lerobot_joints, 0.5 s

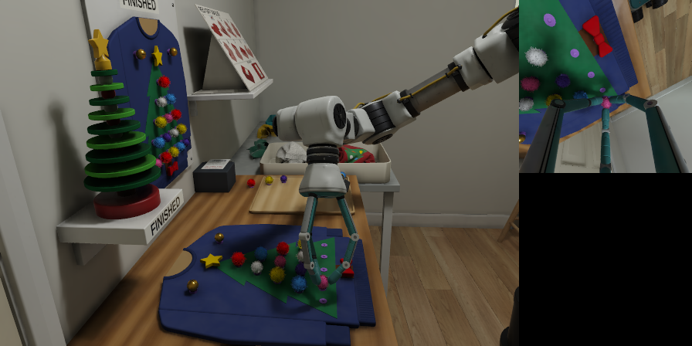R joints 55 21 -62 94 -111 80 122, 471 138 883, 0 45 -89, -49 78 39, 16, tips 0 -13 199, 13 8 199, -13 8 199. Torso joints 386. Base. Camera 466 717 1281, 17 -93 -32, -98 -16 -6
{"j1.pos": 54.7, "j2.pos": 20.8, "j3.pos": -62.3, "j4.pos": 94.3, "j5.pos": -111.4, "j6.pos": 79.6, "j7.pos": 122.1, "grip.pos": 9, "thumb_x.pos": 0.0, "thumb_y.pos": -13.0, "thumb_z.pos": 198.7, "index_x.pos": 13.0, "index_y.pos": 8.1, "index_z.pos": 198.9, "middle_x.pos": -13.0, "middle_y.pos": 7.7, "middle_z.pos": 199.0, "t1.pos": 386.2, "forward.pos": 0.0, "left.pos": 0.0, "turn_left.pos": 0.0}

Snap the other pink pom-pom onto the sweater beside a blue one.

{"j1.pos": 52.9, "j2.pos": 20.9, "j3.pos": -63.1, "j4.pos": 93.3, "j5.pos": -112.6, "j6.pos": 77.6, "j7.pos": 120.9, "grip.pos": 1, "thumb_x.pos": 0.0, "thumb_y.pos": -6.9, "thumb_z.pos": 196.6, "index_x.pos": 3.0, "index_y.pos": 3.3, "index_z.pos": 195.7, "middle_x.pos": -3.4, "middle_y.pos": 2.0, "middle_z.pos": 195.6, "t1.pos": 386.2, "forward.pos": 0.1, "left.pos": 0.1, "turn_left.pos": 0.0}
